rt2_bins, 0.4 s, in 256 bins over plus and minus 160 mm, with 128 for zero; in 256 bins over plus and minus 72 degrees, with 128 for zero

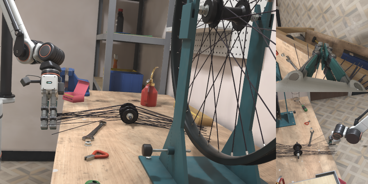R 565 -25 -4, 37 -31 -87, -59 64 -48, 5. Camera 1303 -672 275, -52 84 -15, 84 54 10

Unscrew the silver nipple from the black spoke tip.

0 128 128 129 121 120 127 212
